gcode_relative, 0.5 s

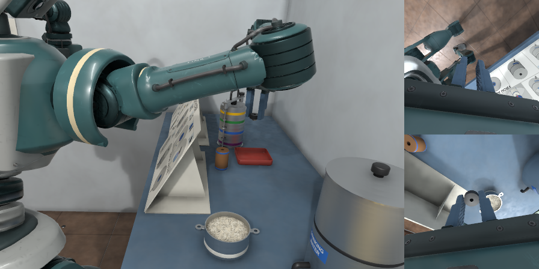R 365 -455 294, 0 0 -100, -34 -94 0, 26. L 281 110 321, -1 0 -100, 80 -59 -1, 18. Base. Camera -375 -547 521, 88 29 -38, 33 -94 5

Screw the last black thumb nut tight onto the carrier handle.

T1 G91 G1 X24.1 Y9.7 Z1.9 A0.0 B0.4 C3.0 S14.2
